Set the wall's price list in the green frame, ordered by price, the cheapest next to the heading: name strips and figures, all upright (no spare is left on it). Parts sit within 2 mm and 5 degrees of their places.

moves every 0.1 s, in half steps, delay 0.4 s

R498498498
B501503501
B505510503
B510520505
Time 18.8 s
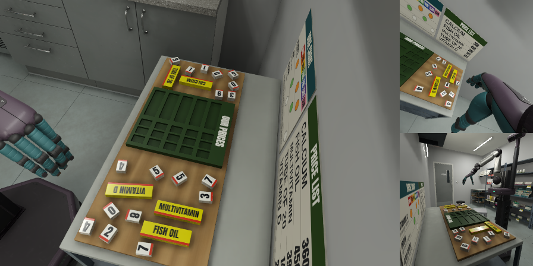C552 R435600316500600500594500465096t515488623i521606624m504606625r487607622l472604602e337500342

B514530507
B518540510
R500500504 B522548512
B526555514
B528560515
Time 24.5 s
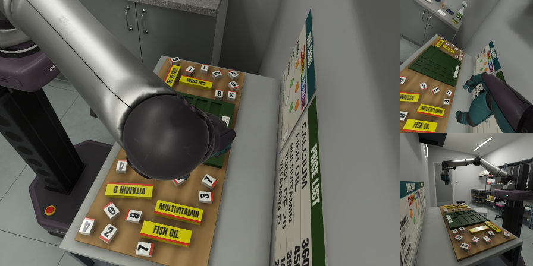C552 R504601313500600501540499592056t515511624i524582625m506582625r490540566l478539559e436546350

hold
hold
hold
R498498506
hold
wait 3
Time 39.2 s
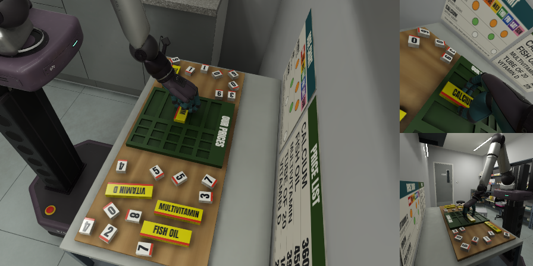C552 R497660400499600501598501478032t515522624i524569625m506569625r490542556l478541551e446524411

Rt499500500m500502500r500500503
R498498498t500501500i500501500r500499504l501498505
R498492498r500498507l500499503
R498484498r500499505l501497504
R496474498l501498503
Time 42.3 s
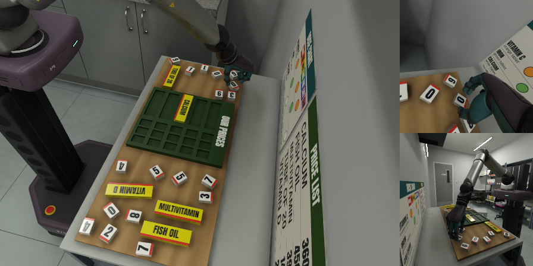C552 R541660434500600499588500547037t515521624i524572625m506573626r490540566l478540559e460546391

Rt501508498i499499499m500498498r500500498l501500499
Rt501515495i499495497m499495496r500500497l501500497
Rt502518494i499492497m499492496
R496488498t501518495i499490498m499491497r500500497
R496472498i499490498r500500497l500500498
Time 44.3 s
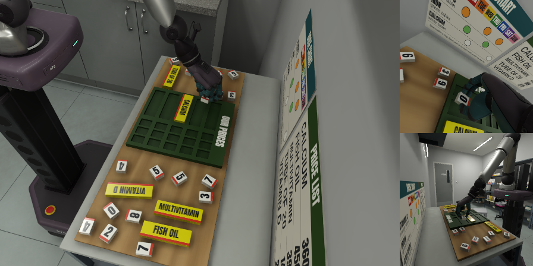C552 R512652404499600501586501450021t515529624i524565625m506564625r490542556l478542551e442528439

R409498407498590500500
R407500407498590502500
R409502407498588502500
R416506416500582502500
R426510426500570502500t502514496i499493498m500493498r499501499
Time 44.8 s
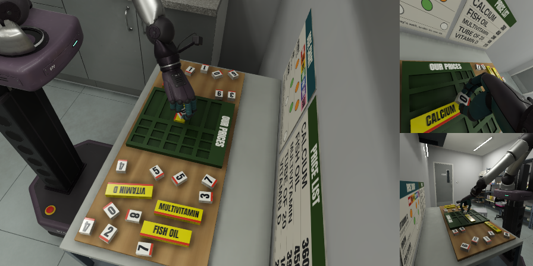C552 R494652385500600501540501408021t515529624i524565625m506564625r490542556l478541551e439540459

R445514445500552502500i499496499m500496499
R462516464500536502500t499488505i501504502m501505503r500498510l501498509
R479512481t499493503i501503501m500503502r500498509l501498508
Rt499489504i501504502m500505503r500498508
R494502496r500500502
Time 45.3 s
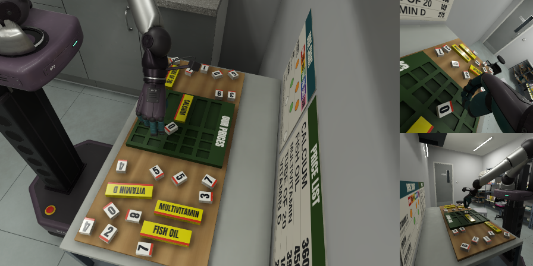C552 R478653368500600500487500401000t517546619i523556623m506555622r490543556l478542551e445552461

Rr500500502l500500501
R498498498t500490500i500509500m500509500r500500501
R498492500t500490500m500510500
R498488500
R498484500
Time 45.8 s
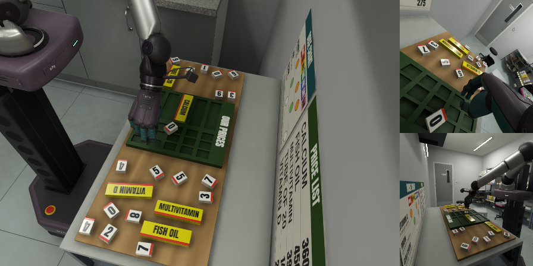C552 R476655366499600500478500402011t515534624i524560625m506560625r490540565l479539559e448555460

R498486498
hold
hold
hold
R500496502500494500500t500497500i500503500m500503500
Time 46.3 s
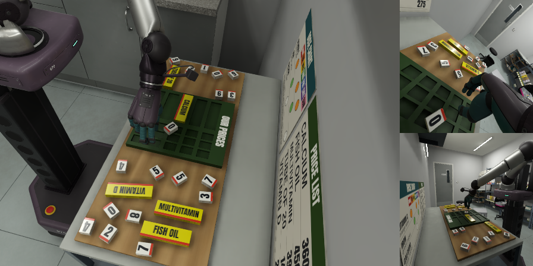C552 R476653366499600500479500402030t515524624i524569625m506570625r490540566l479539560e447554461

R504496506500484498500t500496500i500505500m500504500
R513496515500464498500
R521496523500446498500
R527498529500432498500
R530498534500424498500
R530500534500418496500
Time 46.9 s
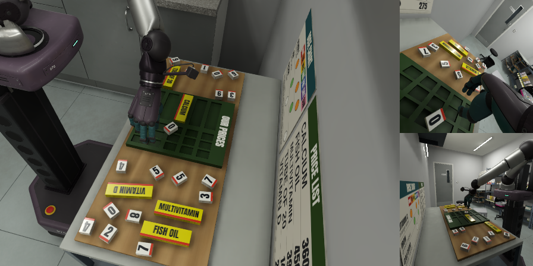C552 R476652366499600500481500402035t515522624i524572625m506572625r490540566l479539560e446552461

R530500534500418496500
R530500532502424496500
R527500527502434496500
R521502521502450498500
R513504515500466498500
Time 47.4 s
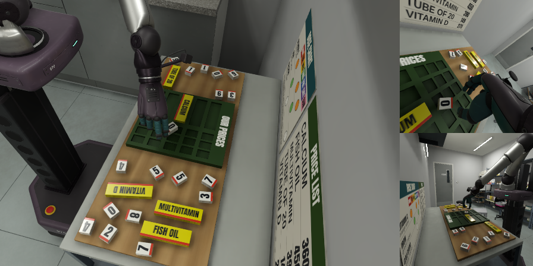C552 R482652373500600501532500405039t515520624i524574625m506574625r490540566l479539560e442534448

R506502508500482498500
hold
hold
R498500498
hold
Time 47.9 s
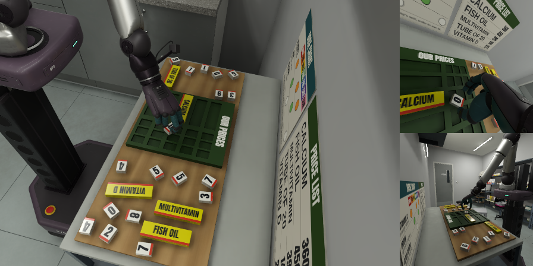C552 R487653378501600501566500425039t515520624i524574625m506574625r490540566l479539560e442525431

hold
hold
R496516500
R496532500
R498538500
R500530498t500506500i500495500m500494500
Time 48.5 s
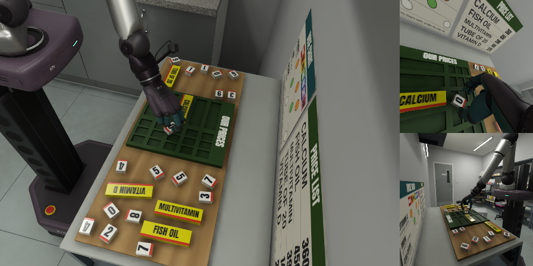C552 R487653378502600501567500426039t515520624i524574625m506574625r490540566l479539560e442524430

R498516498t500512500i500489500m500488500
Rt500512500i500489500m500488500
Rt500501500i500499500m500499500
Rt501507498i499499499m500498498r500500499l500500499
Rt501515495i499496498m500495497r500500497l500500497
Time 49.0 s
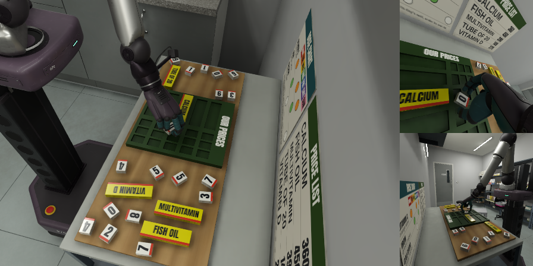C552 R487659378501600501567500426034t515523624i524572625m506571625r490540566l479539560e447528430

R498498498t502519494i499492498m500491497l501500497
R498488498t501517495i499491498m500492497r500500497
R498476498i499490497m499490496r500500497l501501498
R496464496500506500500t501517495l501500498
R490462492500516500500r500500497l500500498
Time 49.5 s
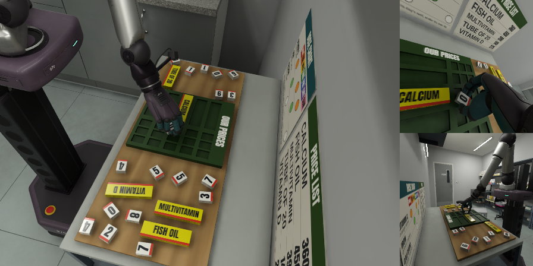C552 R487659378502600501567500426022t515530624i523567625m506566625r490540564l478539558e447529430

R481470483500536500500i499491498m500491497r500501497l500500498
R473480477500554502500
R468490468500568502500r500501497l500501498
R468494466500578502500
R466496464498582500500
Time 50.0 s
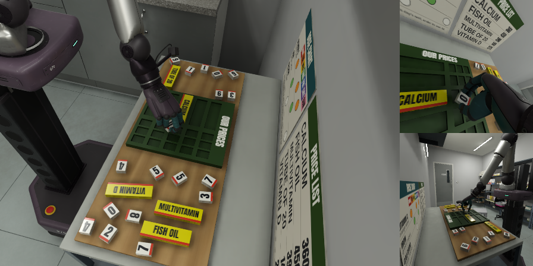C552 R487654378502600501564500423021t515529624i523566625m506565625r490540560l479540555e442526434

R466498464498584502500r500501499l500501498
R468502466498576502500
R472506469500566502500
R477512475500550502500r499501499
R483516481500534500500
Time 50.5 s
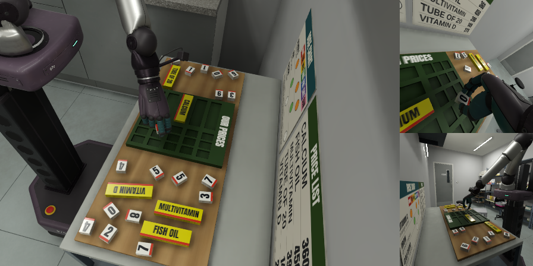C552 R481652371501600501519501402021t515529624i524566625m506565625r490541557l478541552e443543457

R489516489500518500500
R494514496500508500500
hold
hold
hold
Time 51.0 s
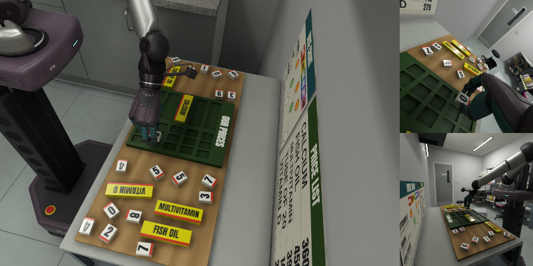C552 R476654366500600500481500402021t515529624i524566625m506565625r490542556l478542551e447556462

hold
R498504498500498500500
R498510498500496500500
R498514498
R498516498
R498514498
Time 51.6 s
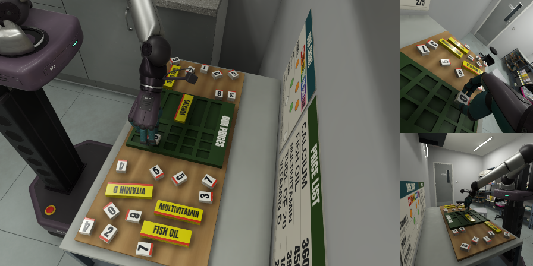C552 R476656366500600500478500403021t515529624i524566625m506565625r489543556l478542551e448558462

R498512498
R498510498
hold
R498504500
hold
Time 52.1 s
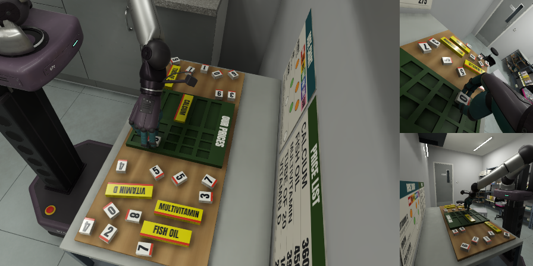C552 R476659366500600500479500402021t515529624i524566625m506565625r489543556l478542551e449559461

hold
hold
Rt501513496i499494498m500493497
Rt500505499i500498499m500498499
Rt500499500i500501500m500501500
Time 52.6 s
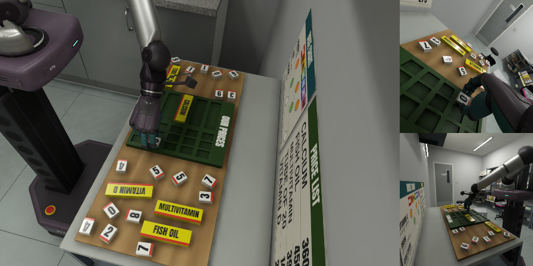C552 R476660366500600500479500402021t515529624i524566625m506565625r489543556l478542551e449560461

Rt500497500i500503500m500503500
Rt500497500i500503500m500503500
hold
Rt500498500r500499502l500499501
R496492498r501497503l501498505
R496486498t500498500m500501500r500498506l500499504
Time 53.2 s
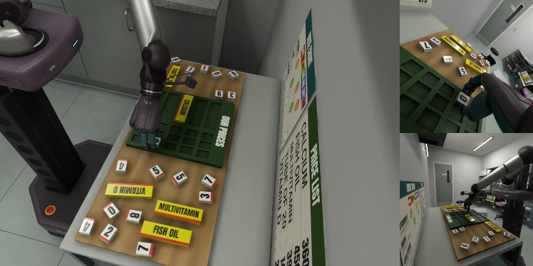C552 R476660366500600500479500402027t515527624i524568625m506568625r489543556l478542551e449560461

R496474498r500499504l501498504
R496468496t500493500i500506500m500507500r500500503l501499504
R495468484500498500500t500491500i500508500m500508500r500500502l501499504
R488474467500494500500r500500502l500501503
R477484433500490500500r500500502l500500502
R467490400500486500500r500500502
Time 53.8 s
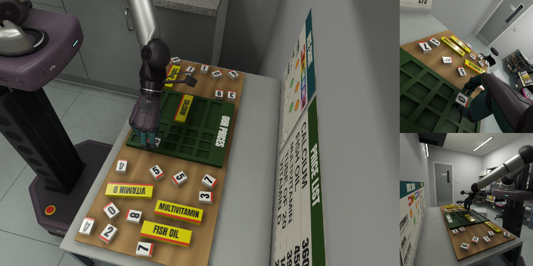C552 R476658366500600500479500402030t515524624i524569625m507570625r490540561l478540555e449559461

R456496372500482500500r500500502
R451500357500480500500r500500502
R453504363500480498500
R458508378498482498500
R469514408498486498500
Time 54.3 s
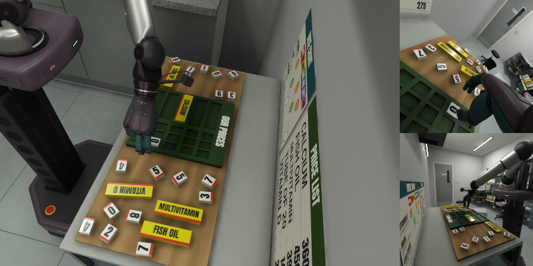C552 R473654357500600500484500401047t515516624i524577625m507578625r490540564l478539559e451552454

R477518439
R488514467500496500500
R493508486
hold
hold
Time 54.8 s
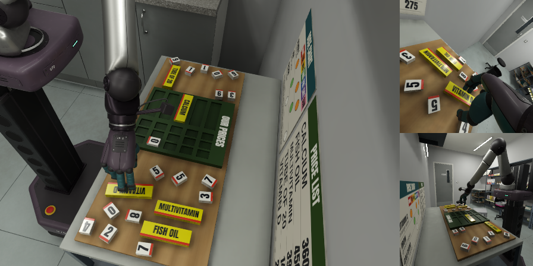C552 R465655331500600500497500400047t515515624i524577625m507578625r490540566l479539560e457539419

hold
R498516500
R496532500
R496538500
R498530500t500506500i500495500m500494500
R498516500t500512500i500489500m500488500
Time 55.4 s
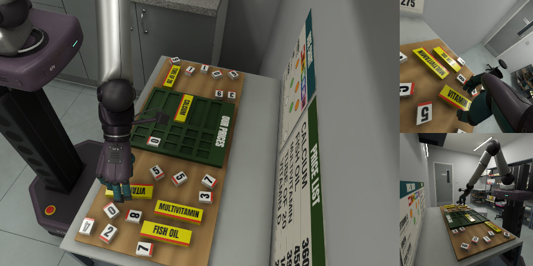C552 R464657327500600500499500400047t515515624i524577625m507578625r490540566l479539560e458538412

Ri500489500
Rt501502500i500499500m500499500
Rt501507498i499500499m499499498r500501498l500501498
Rt502515496i499496498m499495497r500500497l501500497
R498498500t501518495i499492498m499492497
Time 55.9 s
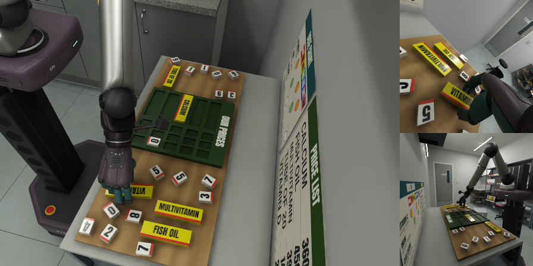C552 R464663327500600500498500400038t515520624i524573625m507572625r490540566l479539560e460542409

R498488500t501515497r500500497l501501497
R500474502t501516496i499490498m500490497r500500497l501501497
R505452510500494500500
R515440525500486500500t501517496r500500497l500500498
R531444552500472500500
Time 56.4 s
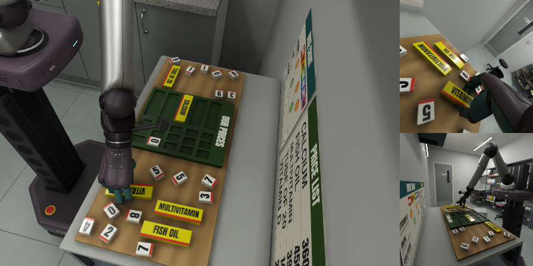C552 R464663327500600500499500400031t515525623i523571625m506571625r490540563l479539556e460542409

R548462577500458500500t501518496r500501497l500500498
R563480599500444500500
R572492614500436500500
R576496620500432498500r500501498l500501499
R578498622500432498500
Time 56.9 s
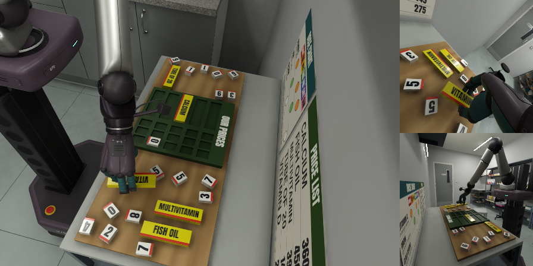C552 R467654332500600500508500400031t515524624i523570625m506570624r490540559l479540553e455535414

R578498622500432498500
R580498624500432500500t501518495r499502499l500501499
R580498622502432500500
R580498624502432500500
R578498622502432498500
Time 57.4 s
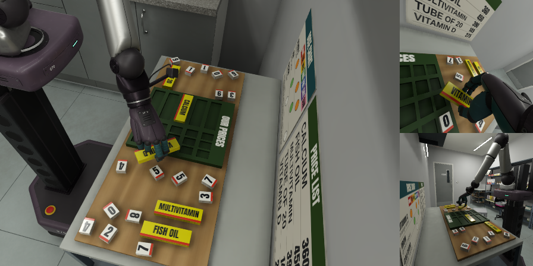C552 R483652358500600500554500416031t515524624i523570625m506570624r490542556l478541551e445525419

R576500620502432498500
R569502610502438498500
R559506593502446498500
R545512570500460500500
R530516548500474500500
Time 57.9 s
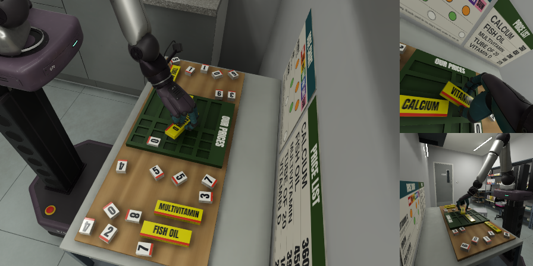C552 R498652381500600500585500447031t515524624i523570625m506570624r490543556l478542551e443522418

R515516525502486500500
R505512510
hold
hold
hold
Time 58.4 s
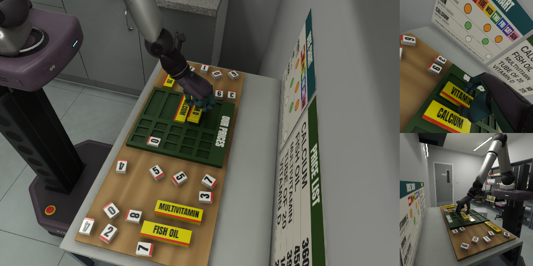C552 R509655398499600499597500477031t515524624i523570625m506570624r490543556l478542551e445524414

hold
R498504496
R498510494500498498500
R498514494
R498514496
R498512498
R498512500t500518495m500492498
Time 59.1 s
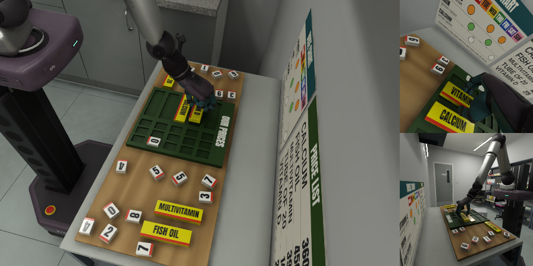C552 R509656399500600500597500478031t515524624i523570625m506570624r490543556l478542551e447525412

R498510498
R498508498
hold
hold
hold
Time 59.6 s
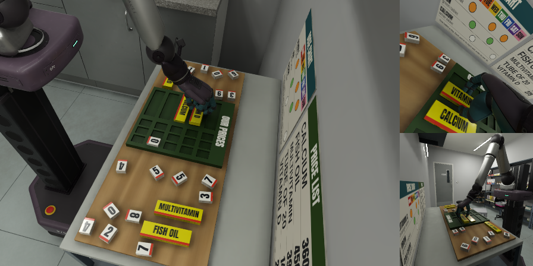C552 R509659398500600500598500479031t514524624i523570625m506570625r490543556l478542551e449527411

R498496500
R500494500t500514497i500493499m500493498
Rt500505499i500498500m500498500
Rt500499500i500501500m500501500
Rt500497500i500503500m500503500
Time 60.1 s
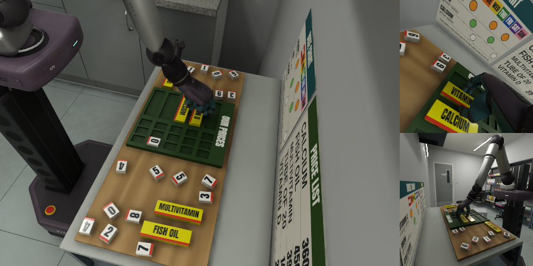C552 R509660398500600500598500478031t514524624i523570625m506570625r490543556l478542551e449527411

R500498500
R500498498
R502498498i500499500
R502496498
R500492498
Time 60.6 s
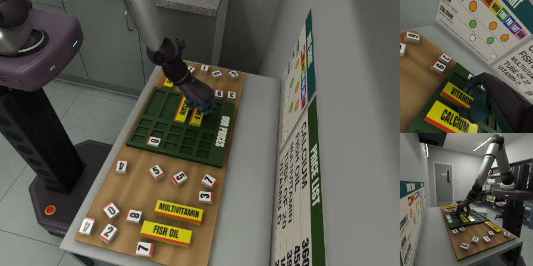C552 R509660398501600500598500478036t514521624i524573625m507573625r490543556l478542551e449527412

R498488498
R498482498t500501500
R496476498t501500500i500501500r500499502l500499501
R498472502t501501500r500497510l501497509
R501476512500506502500t501500500r500498507l501498506
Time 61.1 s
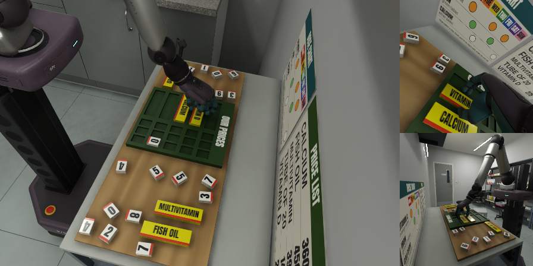C552 R510659398501600500598500479037t514520624i524572625m507573625r490543556l478542551e448527411

R509480528500514502500
R517490553500526502500r500500502l500500502
R524494573498538500500
R528496590498544500500r500500502
R533494600498548498500r500500502l500500501
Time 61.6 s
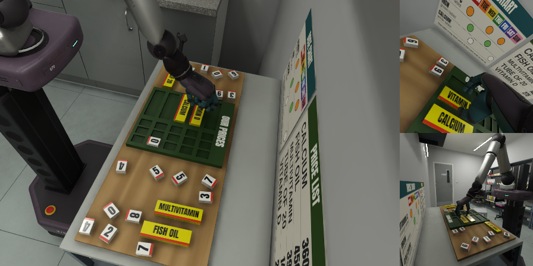C552 R510655399500600500597500477037t515521624i524573625m507573625r490541563l479539557e446524412

R537494606500550498500e439608721
R540494614500556498500e429634707
R546496628498564498500e427656681
R545498636498568498500e439664643
R541504632498564498500l501500500
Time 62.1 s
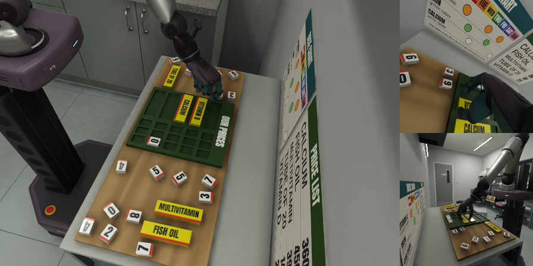C552 R516654417499600500586501449037t515521624i524573625m507573625r490540566l478539559e439536454

R533512610498554500500
R522518577498538500500
R512520547500524500500
R505512522500512500500
R500506508
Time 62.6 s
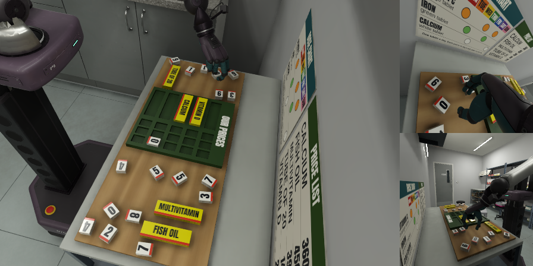C552 R524654441500600500559500419037t515521624i524573625m507573625r490540566l479539559e429560479

hold
hold
R498514500
R498528500
R498536500
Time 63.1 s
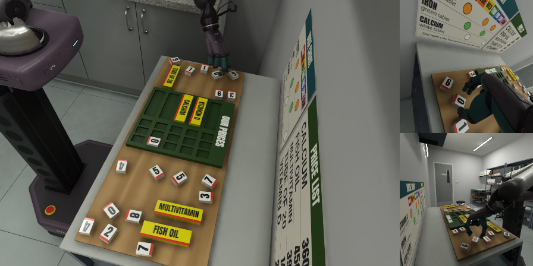C552 R527657449500600500547500412037t515521624i524573625m507573625r490540566l479539559e429571482

R498528498t500505500i500495500m500494500
R498516498t500511500i500489500m500488500
R498506498t500511500i500489500m500488500
Rt500502500i500499500m500499500
Rt501507498i499499499m499499498r500500498l500500499
